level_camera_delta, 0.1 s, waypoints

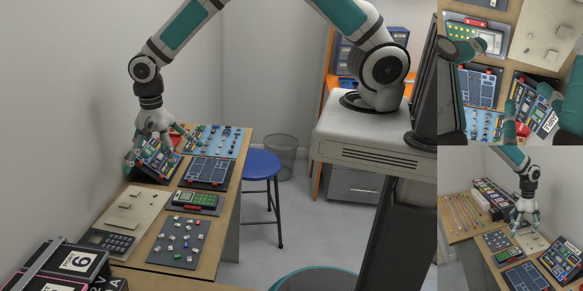R -164 480 835, 8 100 -2, -58 6 81, 87, tips 0 -57 147, 113 -37 129, 28 39 147, -29 40 147, -109 -35 133. Base. Camera 637, 0 47 88, 100 0 0

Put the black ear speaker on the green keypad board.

R480520510500499501480t500509500i499500501m493490491r507490492l496499496 B500500500
